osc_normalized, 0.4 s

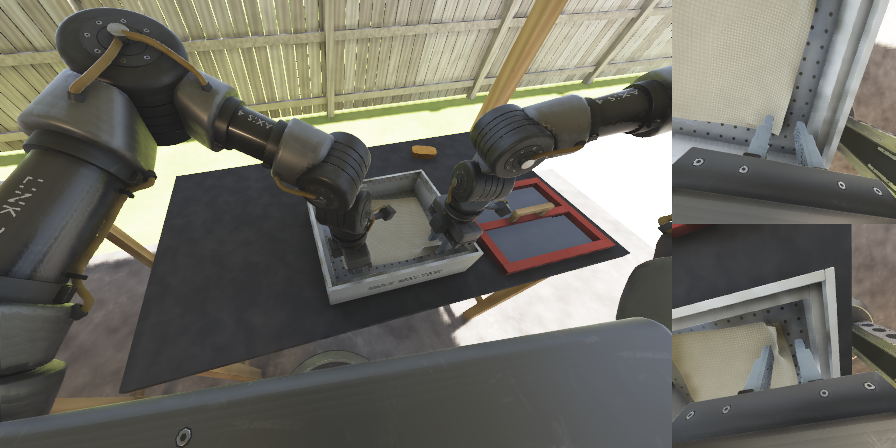R 383 -303 76, 0 0 -100, -99 -10 0, 31. L 362 -92 75, 2 -17 -98, -99 -10 -1, 30. Base. Head -8 53. Camera 124 -11 554, 59 -8 -80, -14 -99 0

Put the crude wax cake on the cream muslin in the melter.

[0.118, -0.181, 0.370, 0.002, 0.006, -0.090, -0.51, 0.098, 0.127, 0.382, 0.015, 0.008, 0.002, 0.45, 0.000, 0.000, 0.000, 0.000, 0.000]
